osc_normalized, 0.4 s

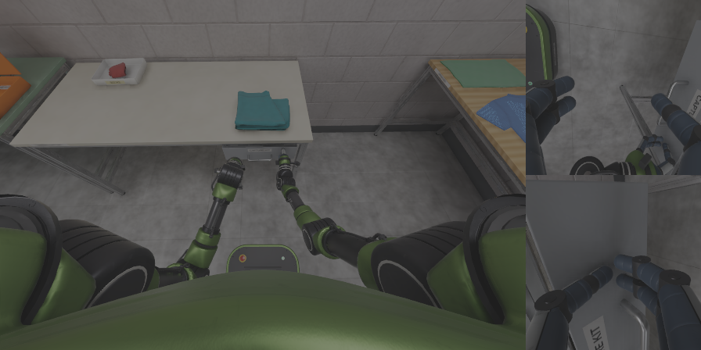R 689 -115 679, 82 0 -58, -58 0 -82, 2, tips 0 -9 145, 12 9 147, -12 10 147. L 480 116 802, 17 1 -99, 98 5 17, 80, tips 0 50 146, 12 -48 146, -12 -47 146. Base. Head 0 62. Camera 97 0 1545, 47 0 -88, 0 -100 0

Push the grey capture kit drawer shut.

[-0.076, -0.001, 0.000, 0.000, 0.000, 0.000, 0.40, 0.000, -0.126, -0.007, 0.000, 0.097, -0.002, 0.000, 0.097, 0.002, 0.000, 0.000, 0.000, 0.000, 0.000, 0.000, -0.28, 0.000, 0.000, 0.000, 0.000, 0.000, 0.000, 0.000, 0.000, 0.000, 0.000, 0.000, 0.000, 0.000, 0.000]
